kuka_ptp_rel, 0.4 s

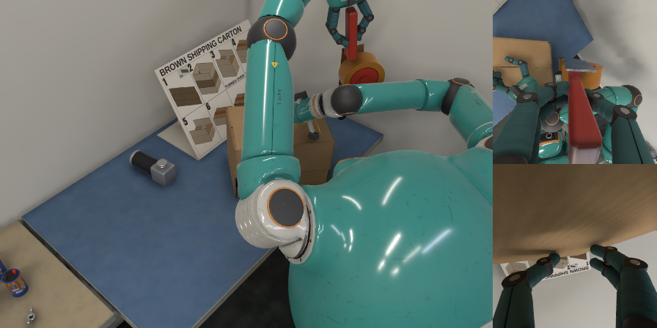R joints 77 41 -63 120 36 -61 -22, 486 75 1032, 61 58 -54, -60 78 16, 45, tips 0 -31 145, 12 31 147, -12 30 147. L joints 130 19 -76 41 124 -100 139, 465 -115 1252, -5 -24 -97, -14 -96 24, 16, tips 0 18 145, 12 -15 147, -12 -15 146. Torso joints 481. Base. Camera -433 412 1786, 70 -20 -69, -28 -96 0

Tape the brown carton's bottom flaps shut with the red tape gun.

R: PTP_REL {A1 -0.13, A2 0.18, A3 0.04, A4 0.18, A5 -0.02, A6 0.07, A7 0.03}
R: GRIP(42.8)
L: PTP_REL {A1 0.04, A2 -0.25, A3 0.00, A4 -0.25, A5 -0.03, A6 -0.04, A7 0.00}
L: GRIP(0.9)
